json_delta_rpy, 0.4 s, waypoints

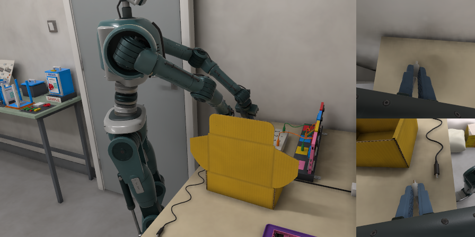R 385 -103 32, -20 -73 -65, -96 28 -2, 11. L 607 246 42, 36 49 -79, 76 -64 -5, 10. Base. Camera 170 -1233 676, 3 93 -38, 100 -5 -6

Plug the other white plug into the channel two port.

{"right": {"position": {"x": 34.7, "y": 32.8, "z": 62.3}, "rotation": {"roll": 9.1, "pitch": -15.9, "yaw": -6.7}, "grip": 0.00}, "left": {"position": {"x": 42.2, "y": -7.6, "z": 48.4}, "rotation": {"roll": -11.7, "pitch": -9.0, "yaw": 21.0}, "grip": 0.00}}
